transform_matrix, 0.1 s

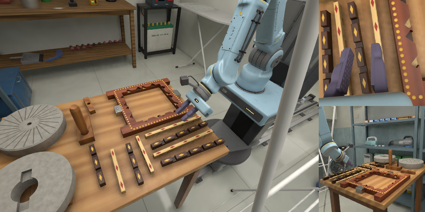R 606 100 95, 75 -1 -66, 0 -100 1, 27. Base. Camera 873 411 492, -36 -63 -68, -89 45 6
matrix: 0.659 -0.001 0.752 0.606 0.005 -1.000 -0.005 0.100 0.752 0.007 -0.659 0.095; gripper: 0.027
base: 0.000 0.000 0.000

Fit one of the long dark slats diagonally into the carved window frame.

matrix: 0.645 0.034 0.763 0.607 0.029 -0.999 0.020 0.103 0.763 0.010 -0.646 0.088
